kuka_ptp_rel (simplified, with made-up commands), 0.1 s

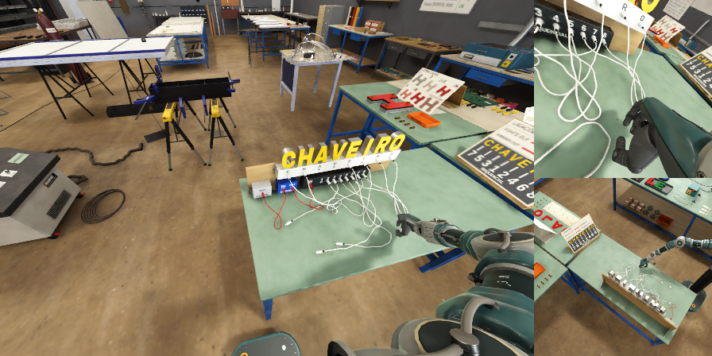R joints 41 69 -102 42 15 9 118, 406 -685 41, 10 10 -99, 75 -66 1, 10, tips 17 29 107, 17 65 108, 6 43 73, -10 41 63, -21 39 57. Torso joints 892. Base. Head -11 46. Camera 132 -24 795, 68 -14 -72, -20 -98 0

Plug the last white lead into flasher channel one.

PTP_REL {A1 3.69, A2 2.60, A3 -3.22, A4 3.00, A5 -2.13, A6 -0.30, A7 2.05}
GRIP(10.7)
